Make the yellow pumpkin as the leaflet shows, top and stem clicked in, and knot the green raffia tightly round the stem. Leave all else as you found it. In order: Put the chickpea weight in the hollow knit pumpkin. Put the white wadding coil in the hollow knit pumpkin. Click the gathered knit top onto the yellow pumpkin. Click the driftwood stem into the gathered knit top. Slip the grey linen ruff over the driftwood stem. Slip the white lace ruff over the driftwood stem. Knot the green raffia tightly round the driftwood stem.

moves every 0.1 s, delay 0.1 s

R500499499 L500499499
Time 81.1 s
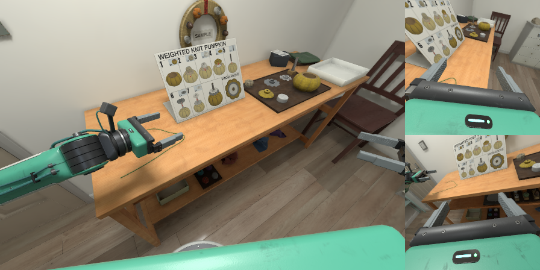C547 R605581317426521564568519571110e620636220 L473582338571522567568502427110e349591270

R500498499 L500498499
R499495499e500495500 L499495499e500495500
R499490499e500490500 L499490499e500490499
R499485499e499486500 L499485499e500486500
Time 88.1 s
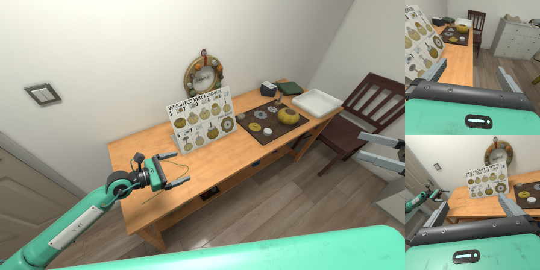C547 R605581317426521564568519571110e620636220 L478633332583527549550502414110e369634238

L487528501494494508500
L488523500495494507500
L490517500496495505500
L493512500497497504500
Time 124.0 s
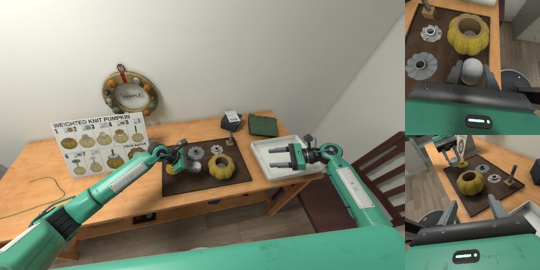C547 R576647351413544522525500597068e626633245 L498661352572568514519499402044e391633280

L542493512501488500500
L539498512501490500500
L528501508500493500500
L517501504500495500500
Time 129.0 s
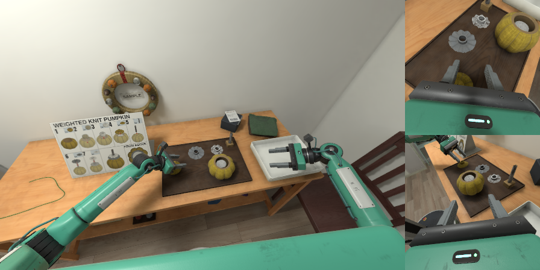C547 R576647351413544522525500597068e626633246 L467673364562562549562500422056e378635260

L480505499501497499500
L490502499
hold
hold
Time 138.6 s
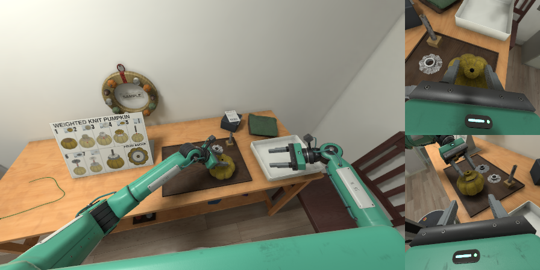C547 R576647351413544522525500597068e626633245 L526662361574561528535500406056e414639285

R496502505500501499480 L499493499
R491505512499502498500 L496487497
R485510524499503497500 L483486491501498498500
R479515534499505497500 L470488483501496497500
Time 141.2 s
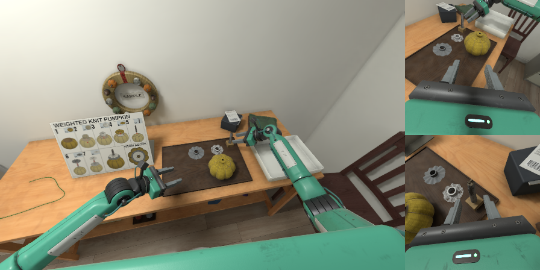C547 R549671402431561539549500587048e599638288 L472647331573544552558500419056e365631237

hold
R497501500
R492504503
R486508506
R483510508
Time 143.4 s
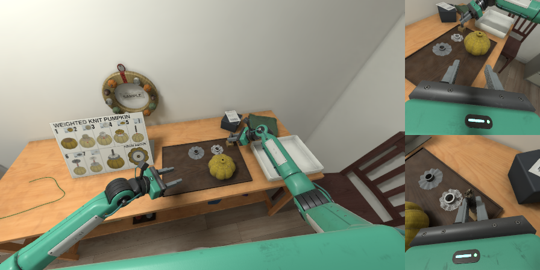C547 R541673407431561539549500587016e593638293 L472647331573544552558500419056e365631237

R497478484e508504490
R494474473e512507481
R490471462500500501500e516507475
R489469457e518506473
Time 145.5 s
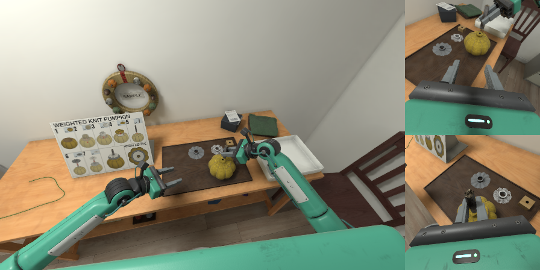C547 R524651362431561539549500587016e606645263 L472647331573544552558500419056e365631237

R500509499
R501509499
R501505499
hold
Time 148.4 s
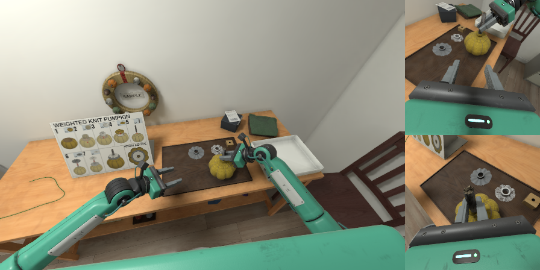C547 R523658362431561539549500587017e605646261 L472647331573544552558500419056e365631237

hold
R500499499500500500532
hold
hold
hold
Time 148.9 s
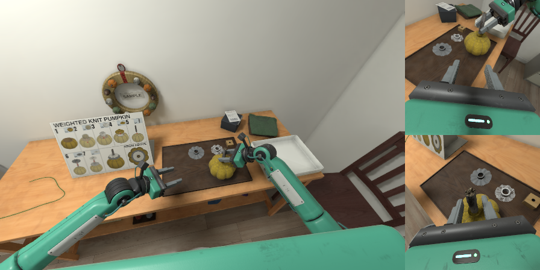C547 R523657362431561539549500587049e605646261 L472647331573544552558500419056e365631237

hold
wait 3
R506497496 L502502504499500502489
R513494493 L503505509497500504500
R524491489500499501500 L506510518494499508500
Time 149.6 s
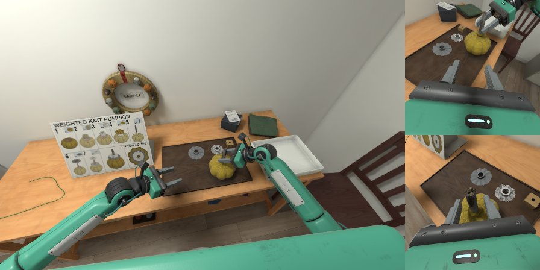C547 R525657361431561539549500587049e607645260 L472647332572546552558500419045e367632240

R533489486501498502500 L509515526492499511500
R542489488502496504500e529484482 L511518531490499513500
R546491492502493505500e528483484 L511520532489498514500
R548492494502492506500e525483486 L510520533489498515500
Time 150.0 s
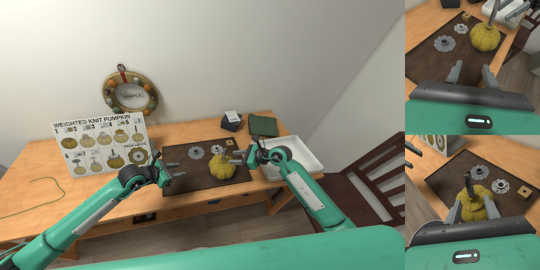C547 R539653356427558537545500589049e619639252 L476654344563563546560499420045e378637257

R548492494502492506500e521485487 L509519533489499515500
R547492493502492506500e517487489 L509518533489499514500
R546492493502492505500e514489492 L509519532489498514500
R544492493502493505500 L509518532489498514500
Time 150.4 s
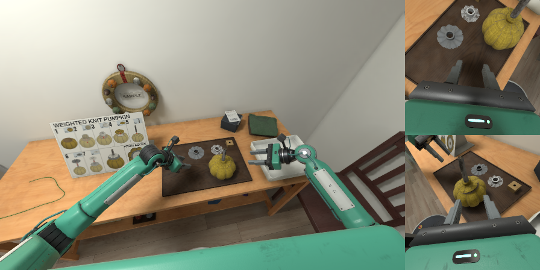C547 R560649353418550529534501594049e627633247 L481663358547581535561498421045e391635277

R540493493502494505500 L508517532489499514500
R529495494502495504500 L508517532490499514500
R518496497501496502500 L508517533490498515500
R507498498 L508517533489498515500
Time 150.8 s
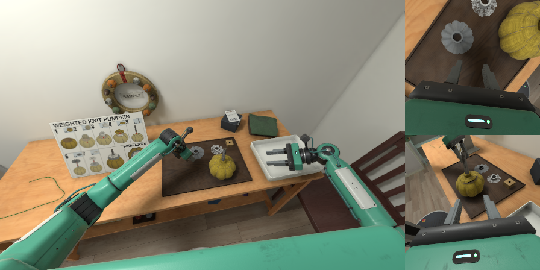C547 R575647351413544523526500597049e629630245 L485671372528594521563499422045e408629295

L508516532489499514500
L507515530490499513500
L506513527491498512500
L504509519494499509500
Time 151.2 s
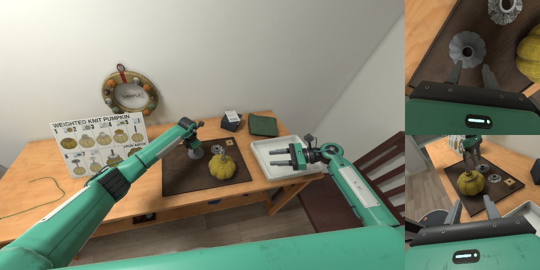C547 R576647351413544522525500597049e630629245 L489679386507600505564499424045e431617310

L502505511497499506500
L500502505
L499499501500500500500
hold
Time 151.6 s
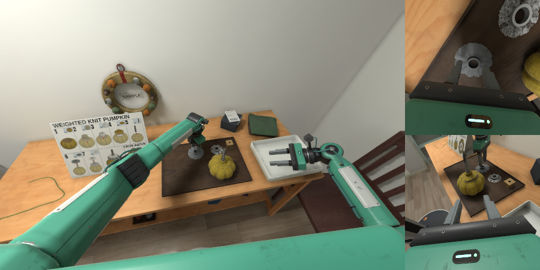C547 R576647351413544522525500597049e629629245 L490681391500600500565500424045e439612313

hold
hold
hold
L501502497
L501504495
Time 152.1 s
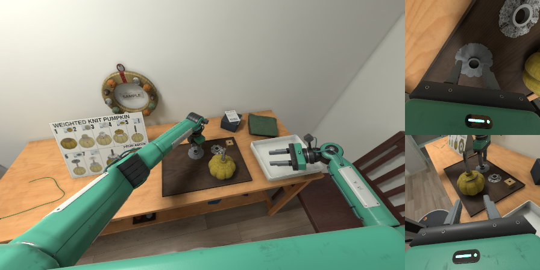C547 R576647351413544522525500597049e630629245 L490681391500600500565500424045e439612313

L501508495
L500510497
L499511499
L499510499
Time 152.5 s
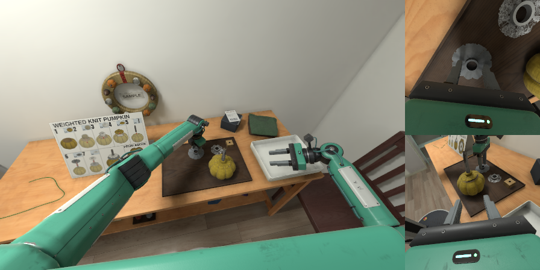C547 R576647351413544522525500597049e630629245 L491685390500600500565500424045e440613312

L499506499
hold
hold
hold
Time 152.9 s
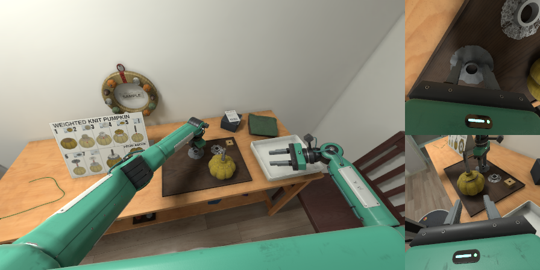C547 R576647351413544522525500597049e630629245 L491688390500600500565500424045e442613312

hold
L499500499
L499501499
hold
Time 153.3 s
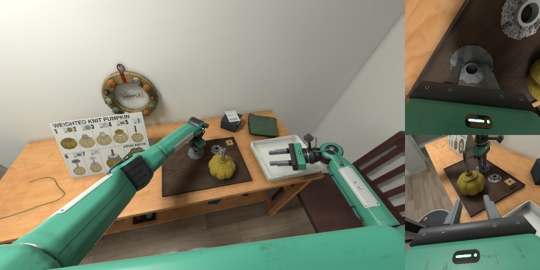C547 R576647351413544522525500597049e630629245 L491688390500600500565500424045e442613312

hold
L499502499500500500483
hold
hold
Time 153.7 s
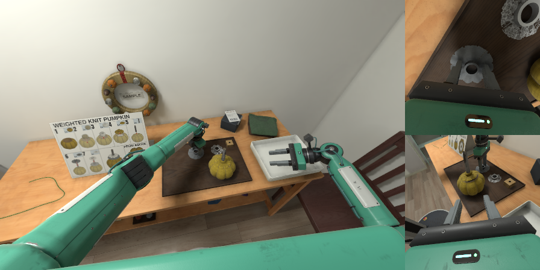C547 R576647351413544522525500597049e630629245 L491688390500600500565500424034e442613313

L499502498
hold
L499502498500500500493
L499502498500500500504
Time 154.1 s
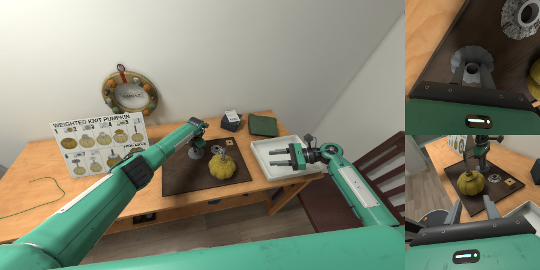C547 R576647351413544522525500597049e630629245 L491688390500600500565500424033e442613312

hold
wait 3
L499496498
L500488496
L504475490
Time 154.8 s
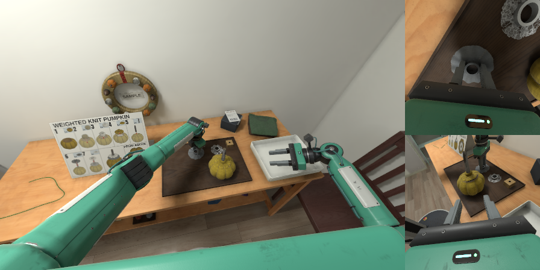C547 R576647351413544522525500597049e630629245 L491686389500600500565500424033e440613312

L508465482e484505497
L511460478
L511458477
L511457477
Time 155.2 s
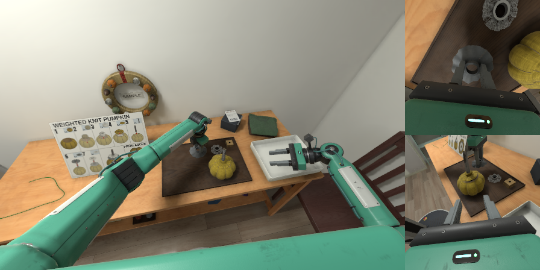C547 R576647351413544522525500597049e630629245 L495670382500600500565500424033e432615311

L512457476
L512457477
L512457477e494485509
L513457475500500500500e490475514
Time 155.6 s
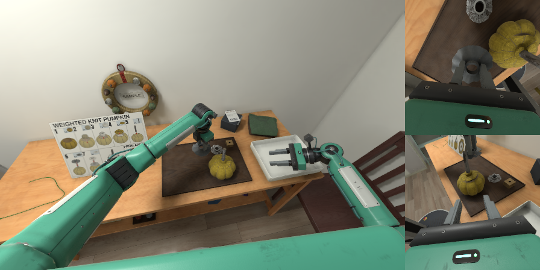C547 R576647351413544522525500597049e630629245 L500652372500600500565500424033e429612313

L514460473e489468517
L515467470e491469515
L516475469e495473513
L513486475e498480509
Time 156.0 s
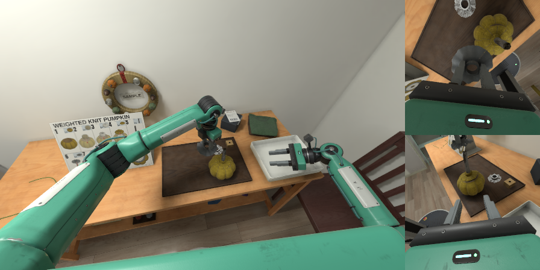C547 R576647351413544522525500597049e630630245 L507638360500600501565501424033e424600319

L508495483e501490505
L504499491
hold
hold
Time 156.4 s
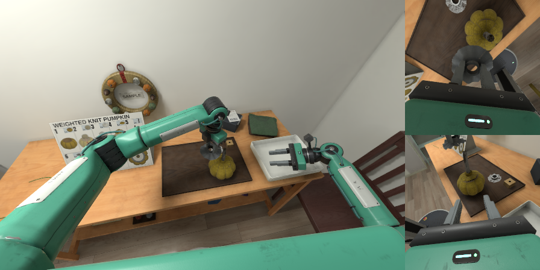C547 R576647351413544522525500597049e630629245 L509637355500600500565500424033e424598320

L499499499
hold
hold
L498499499
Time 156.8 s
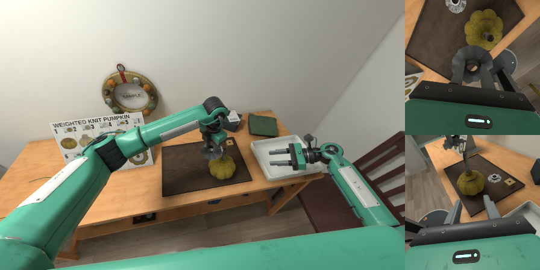C547 R576647351413544522525500597049e630629245 L509637355500600500565500424033e424598320

hold
hold
hold
L506499501
L515499504
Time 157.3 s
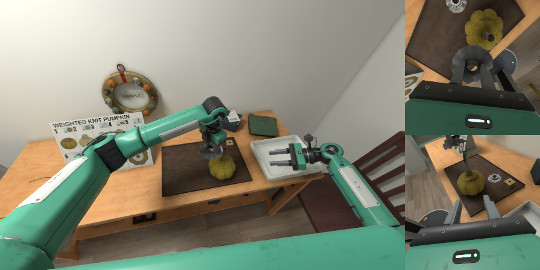C547 R576647351413544522525500597049e630629245 L509637356500600500565500424033e425598320

L528500508
L536500510
L531500509
L521500506
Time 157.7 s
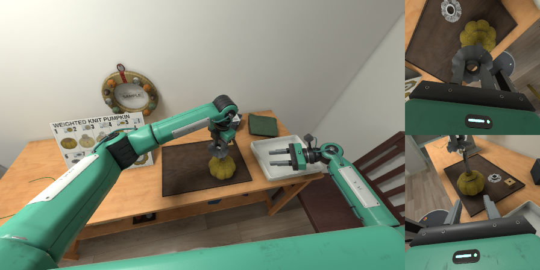C547 R576647351413544522525500597049e629629245 L522637359500600499565500424033e438595322

L508504502
R498498499 L501508499
L498511499
L499511499
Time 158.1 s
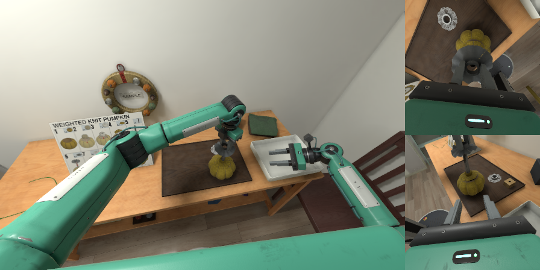C547 R576647351413544522525500597049e629629245 L526639360500600500565500424033e441595321

hold
hold
L499499499
hold
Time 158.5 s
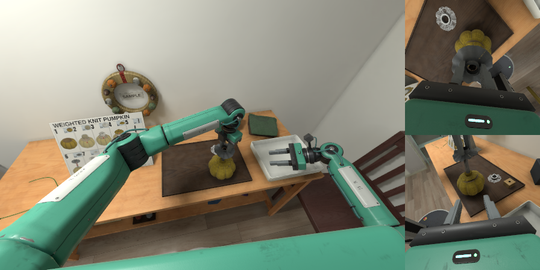C547 R576647351413544522525500597049e629629245 L526642360500600500565500424033e441596321

L499500499
L499504498
L499511498
L499520498
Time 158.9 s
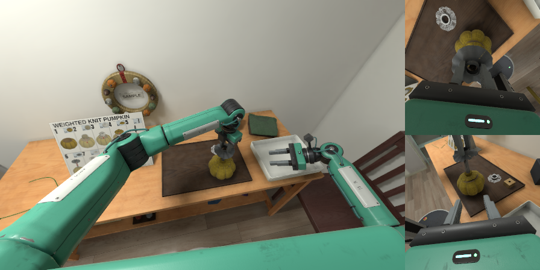C547 R576647351413544522525500597049e629629245 L526644360500600500565500424033e441597320

L499527497
L499529497
L499529497
L499523497
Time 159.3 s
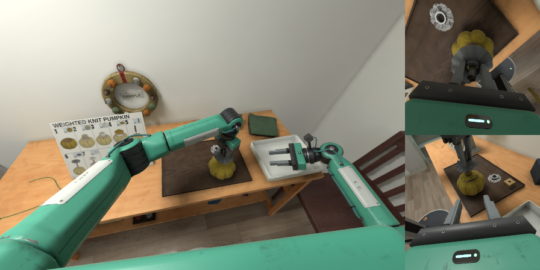C547 R576647351413544522525500597049e629629245 L526656360500600500565500424033e441602318

L499514498e504509495
L499506499
hold
hold
